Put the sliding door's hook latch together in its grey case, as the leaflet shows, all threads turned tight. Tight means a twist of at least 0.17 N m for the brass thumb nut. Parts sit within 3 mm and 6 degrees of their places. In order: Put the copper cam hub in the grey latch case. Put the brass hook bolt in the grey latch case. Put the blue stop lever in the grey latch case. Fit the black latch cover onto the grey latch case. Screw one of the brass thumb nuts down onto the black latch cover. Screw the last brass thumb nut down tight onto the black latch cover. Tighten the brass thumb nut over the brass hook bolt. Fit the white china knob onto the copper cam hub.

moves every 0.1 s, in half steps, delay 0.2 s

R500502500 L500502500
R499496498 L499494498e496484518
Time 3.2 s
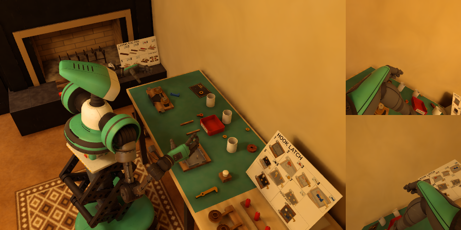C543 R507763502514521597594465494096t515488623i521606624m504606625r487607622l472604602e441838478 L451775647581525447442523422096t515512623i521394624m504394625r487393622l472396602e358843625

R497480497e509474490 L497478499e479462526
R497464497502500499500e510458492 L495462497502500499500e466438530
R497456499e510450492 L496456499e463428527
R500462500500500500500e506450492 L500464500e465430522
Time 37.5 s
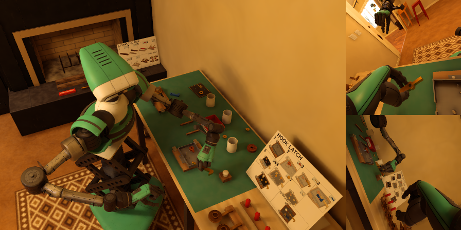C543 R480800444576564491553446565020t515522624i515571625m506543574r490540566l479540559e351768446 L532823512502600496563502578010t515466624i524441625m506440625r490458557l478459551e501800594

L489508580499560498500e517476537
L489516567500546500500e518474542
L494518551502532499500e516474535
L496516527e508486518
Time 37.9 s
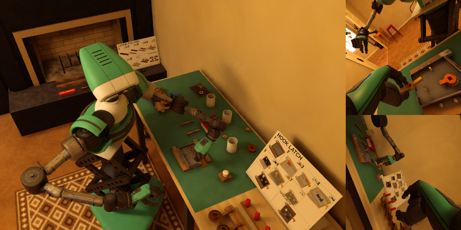C543 R480800444576564491554446565020t515522624i515571625m506543574r490540566l479540559e351768446 L530824525502600494587501549010t515466624i524441625m506440625r490458556l478458551e503798598

L499506509500506500500
hold
hold
hold
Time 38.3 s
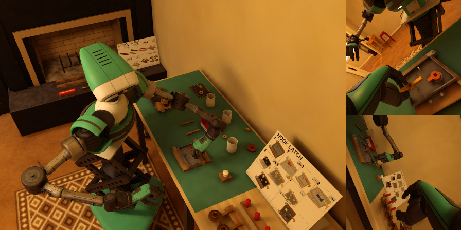C543 R480800444576564491554446565020t515522624i515571625m506543574r490540566l479540559e351768446 L529826530501600494592501539010t515466624i524441625m506441625r490458556l478458551e504796603

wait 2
L500502500
L503506501
L503508501502500499500
L501510502
L500510500
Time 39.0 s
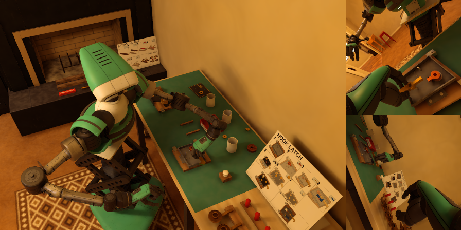C543 R480800444576564491554446565020t515522624i515571625m506543574r490540566l479540559e351768446 L530827530501600495592501539010t515466624i524441625m506441625r490458556l478458551e504796603

L500512500500498500500
L500512500
L500512500
L500512500
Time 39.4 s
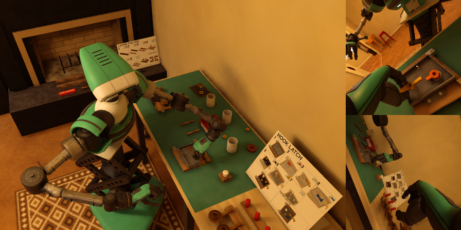C543 R480800444576564491554446565020t515522624i515571625m506543574r490540566l479540559e351768446 L530829530501600496592501540010t515466624i524441625m506441625r490458556l478458551e504796603

L500512500
L500514500
L500514500
L500514500i497512495r500499500
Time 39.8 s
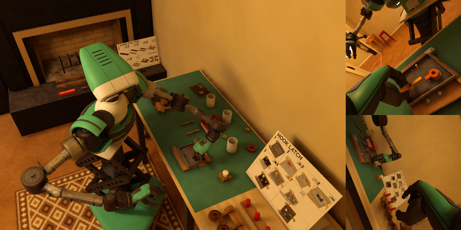C543 R480800444576564491554446565020t515522624i515571625m506543574r490540566l479540559e351768446 L530832530501600496592501540010t515466624i524441625m506441625r490458556l478458551e503797603

L500512500
L500512500
L500512500
L500514500
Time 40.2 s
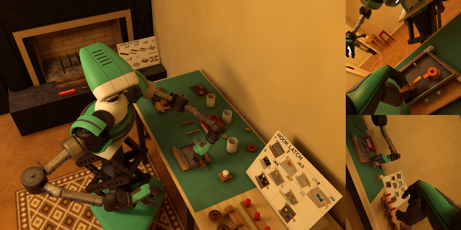C543 R480800444576564491554446565020t515522624i515571625m506543574r490540566l479540559e351768446 L530834530501600496592500540010t515466624i523440625m505441625r490457556l478458551e503798603

L500514500
L500514500
L500512500
L500500500
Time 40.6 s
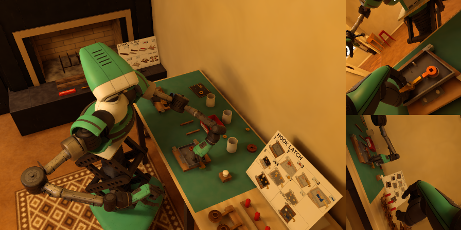C543 R480800444576564491554446565020t515522624i515571625m506543574r490540566l479540559e351768446 L530837530501600496592501540010t515466624i522441625m505441625r490457556l478458551e503799603

hold
hold
hold
hold
hold
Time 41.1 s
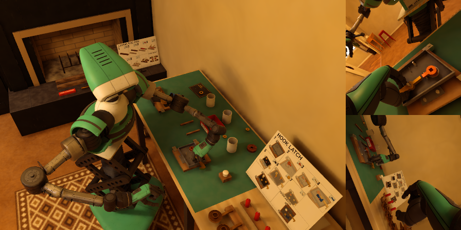C543 R480800444576564491554446565020t515522624i515571625m506543574r490540566l479540559e351768446 L530836530501600496592501540010t515466624i522441625m505441625r490457556l478458551e503799603

Lt502479492i499511496m500510496
L500502500t501489497i500506498m500505498
Lt500501500i499500500m500500499
Li499499500m500499500
Lt500501500i499498500m500498500
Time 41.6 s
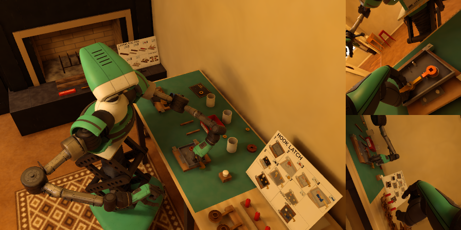C543 R480800444576564491554446565020t515522624i515571625m506543574r490540566l479540559e351768446 L530836530501600496592500540013t515468624i523440625m506440625r490457556l478458551e503799603

Lt500501500i500498500m500498500
Lt500503500i500497500m500497500
Lt500506500i501495500m500494500r500500503l500500502
Lt500504500r500502506l500501503
Lr500501504l501503504
Lr500502505l501502505
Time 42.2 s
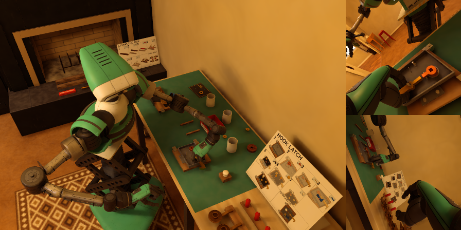C543 R480800444576564491554446565020t515522624i515571625m506543574r490540566l479540559e351768446 L530836530501600496592500540022t514472624i523435625m506435625r490457558l478458552e503799603

Li501499500r500501504l500500503
Lr500502503l500500503
L500490500r500500502
L500472500r500500502
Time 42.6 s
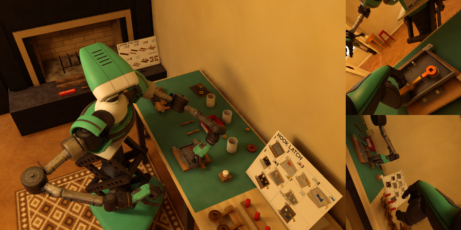C543 R480800444576564491554446565020t515522624i515571625m506543574r490540566l479540559e351768446 L530836530501600496592500540025t514473624i523433625m506433625r490459564l478460557e503799603

L502456499l501500501
L500450500
L500460500e513472502
L500480500l500500501
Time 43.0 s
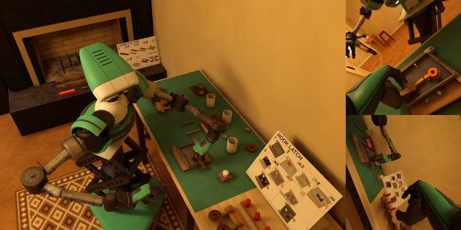C543 R480800444576564491554446565020t515522624i515571625m506543574r490540566l479540559e351768446 L530831530502600495592500540026t514474624i524433625m506433625r490460566l478461559e503797603

hold
hold
hold
L498480513500496500500t501504500i500497500m501496500
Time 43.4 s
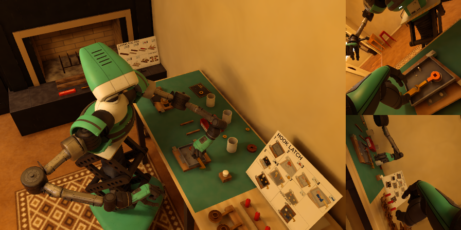C543 R480800444576564491554446565020t515522624i515571625m506543574r490540566l479540559e351768446 L530826530502600496592500540026t514474624i524433625m506433625r490460566l479461560e505795603

L494456532500490500500t501509500i500491500m501491500e511474545
L490426552501480502500t500514500i500486500m500486500e510468573
L486410566501472502500t500517500i500483500m500483500e505468583
L483402575499464503500t500518500i500482500m500482500
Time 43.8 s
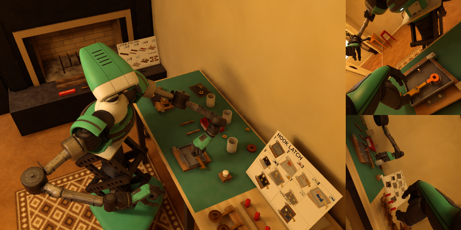C543 R480800444576564491553446565020t515522624i515571625m506543574r490540566l479540559e351768446 L529820534502600496590500544037t515479624i524427625m507427625r490460566l479461560e506792611

L481404580499460504500t500514500i500487500m500487500
L479416589501458504500
L478428598501456504500
L477444607501454504500m500499500
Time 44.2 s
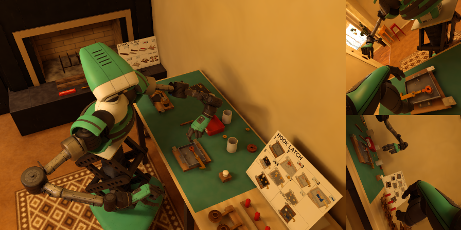C543 R480800444576564491553446565020t515522624i515571625m506543574r490540566l479540559e351768446 L526803547502600495578501563074t515497625i524408625m506408625r490460566l479461560e505789625

L477458613501452504500
L476476616501450504500e413444631
L475490614499450504500e388416632
L477498601501454504500e375382618
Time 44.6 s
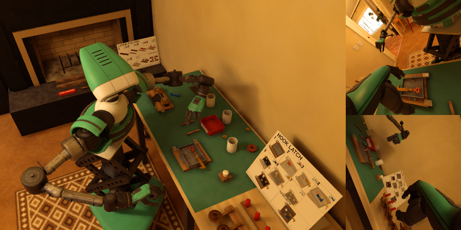C543 R480800444576564491553446565020t515522624i515571625m506543574r490540566l479540559e351768446 L521789571502600496551502586079t515501625i524406625m506406625r490460566l479461560e490780655

L479500589503460503500e371356586
L482502584503462501500e370358552
L479502596501456502500e357380531
L478502611501448502500e346406514
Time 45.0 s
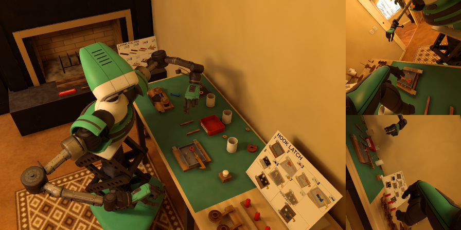C543 R480800444576564491553446565020t515522624i515571625m506543574r490540566l479540559e351768446 L516788590501600497522502597079t515501625i524406625m506406625r490460566l479461560e464754674

L474500618501444502500e346430499
L474502618501444502500e359456488
L474500618503446501500e373492488
L476502616503446501500e389524489
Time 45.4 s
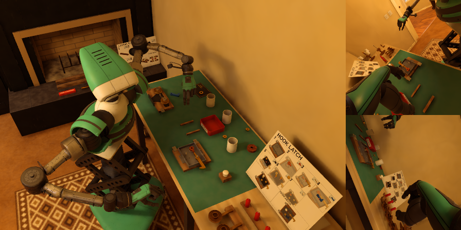C543 R480800444576564491553446565020t515522624i515571625m506543574r490540566l479540559e351768446 L511788612501600497487503599079t515501625i524406625m506406625r490460566l479461560e434739675

L476502616503446501500e402546491
L474504618503446503500e414556489
L473506621503448503500e429562488
L474514616503450503500e439566487
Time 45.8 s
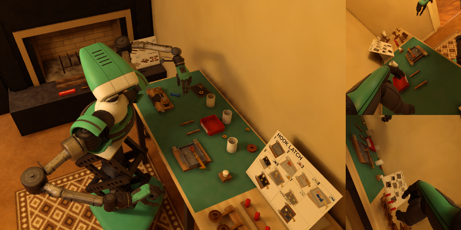C543 R480800444576564491553446565020t515522624i515571625m506543574r490540566l479540559e351768446 L506788635501600497451503587079t515501625i524406625m506406625r490460566l479461560e413746672

L478522604503454501500e454564488
L483534592503460501500e472578492
L486536577505468503500e495606497
L491532549505478503500e510606499
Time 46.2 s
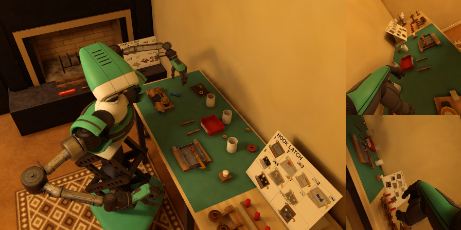C543 R480800444576564491553446565020t515522624i515571625m506543574r490540566l479540559e351768446 L501791657501600498424502565079t515501625i524406625m506406625r490460566l479461560e402761670

L495524529503486501500e518598496
L498520518503490501500e530592494
L496520518503490501500e546614487
L498520518503490501500e576634476
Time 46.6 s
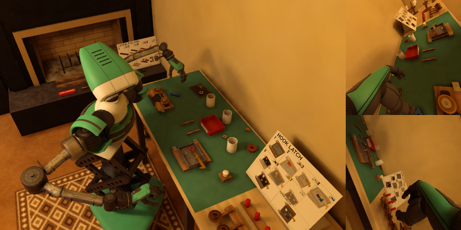C543 R480800444576564491553446565020t515522624i515571625m506543574r490540566l479540559e351768446 L499797666501600498416501554079t515501625i524406625m506406625r490460566l479461560e404783668

L499518517502492499500e604636465
L502512512e622616461
L502506506503498501500e595568474
Le549522494
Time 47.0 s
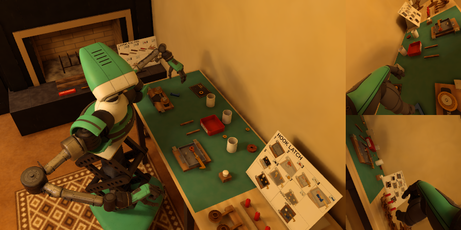C543 R480800444576564491553446565020t515522624i515571625m506543574r490540566l479540559e351768446 L499800669501600499413501548079t515501625i524406625m506406625r490460566l479461560e416804663

hold
hold
hold
L500502500
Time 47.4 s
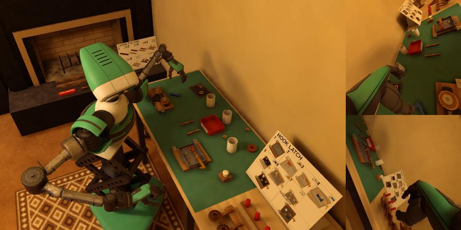C543 R480800444576564491554446565020t515522624i515571625m506543574r490540566l479540559e351768446 L499801670500600500412500548079t515501625i524406625m506406625r490460566l479461560e427814659

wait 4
L500502500
hold
hold
L502502499
L505502496 B500499502
L511502494500502500500 B499499505
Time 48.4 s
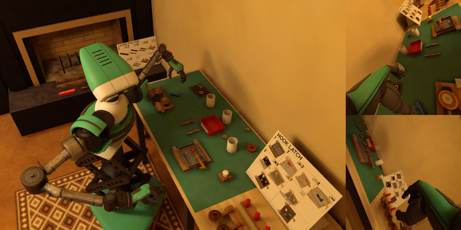C543 R480800444576564491554446565020t515522624i515571625m506543574r490540566l479540559e351769446 L499801670500600500412500548079t515501625i524406625m506406625r490460566l479461560e427814659

L516502492500504500500 B498498508
L520502489500504500500 B498498510
L523504488500504500500 B498497512
L531502485500506500500e525490513 B497497514
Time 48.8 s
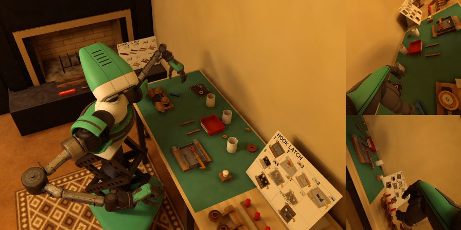C543 R481800445576564492553446566020t515522624i515571625m506543574r490540566l479540559e352769445 L499801670500600500412500548079t515501625i524406625m506406625r490460566l479461560e426813660

L537504483500506500500e530488515 B496496516
L538502481499508498500e530486515 B496495518
L541502478499508498500e529484518 B496495521
L545500476500508500500e532480519 B496494522
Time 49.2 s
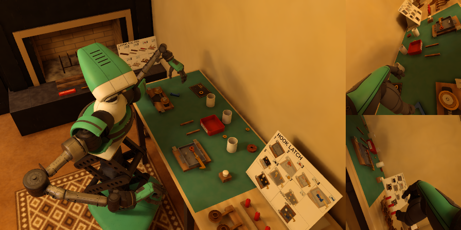C543 R484800447576564495550446568020t515522624i515571625m506543574r490540566l479540559e356768441 L499801670500600500412500548079t515501625i524406625m506406625r490460566l479461560e423811662

L549504475500508500500e532480521 B495494523
L551504475500510500500e534478520 B495494524
L550504473499510498500e534478520 B495494525
L551502475499510498500e537474521 B495494525
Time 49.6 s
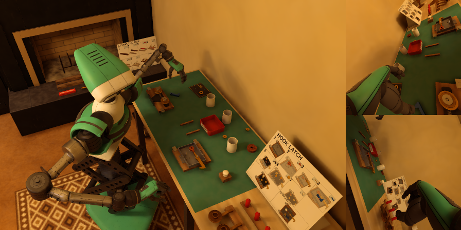C543 R488800450577564500546446571020t515522624i515571625m506543574r490540566l479540559e361768437 L499801670500600500412500548079t515501625i524406625m506406625r490460566l479461560e419808665

L552504474499510498500e537474521 B495494525
L554500473500510500500e539472521 B495494525
L552502474500510500500e536472520 B495493525
L551502475499510498500e534470520 B495494525
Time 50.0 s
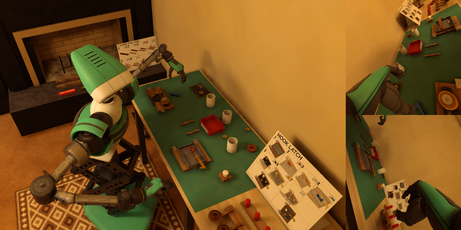C543 R493800455576564505540446574020t515522624i515571625m506543574r490540566l479540559e367768433 L499801670500600500412500548079t515501625i524406625m506406625r490460566l479461560e415804668

L547504476499510498500e532472519 B495494524
L545502478500508500500e531472517 B495495523
L544502479500508500500 B495495521
L542502480499508498500 B496495520
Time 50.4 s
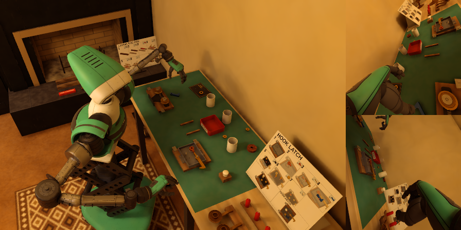C543 R497800459576564510535446577020t515522624i515571625m506543574r490540566l479540559e373768429 L499801670500600500412500548079t515501625i524406625m506406625r490460566l479461560e411799670

L536504482499506498500 B496495518
L532502483499506498500 B497496516
L528502484 B497497513
L524504490500504500500 B498497511
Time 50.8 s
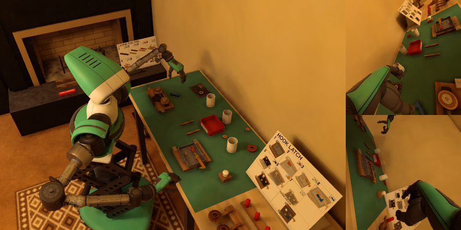C543 R500800463575564514531446578020t515522624i515571625m506543574r490540566l479540559e377768426 L499801670500600499412500547079t515501625i524406625m506406625r490460566l479461560e407794672

L519504494500504500500e517484507 B498498509
L513502494e515490506 B499498507
B499499504
hold
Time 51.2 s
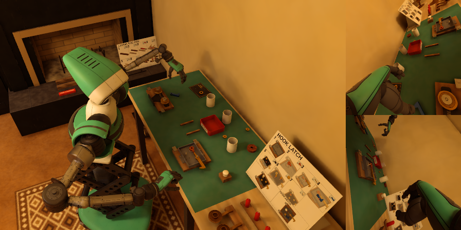C543 R502800466575564517529446579020t515522624i515571625m506543574r490540566l479540559e380768425 L499801670500600500412500548079t515501625i524406625m506406625r490460566l479461560e405792672

hold
hold
hold
L502502499
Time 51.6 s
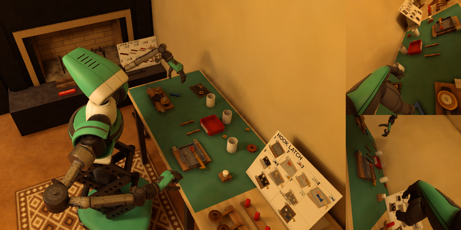C543 R502800466575564517528446579020t515522624i515571625m506543574r490540566l479540559e380769424 L498801670500600499412500547079t515501625i524406625m506406625r490460566l479461560e405792672

hold
hold
hold
L494508525500498500500e494484506
L489518550500494500500e482476508
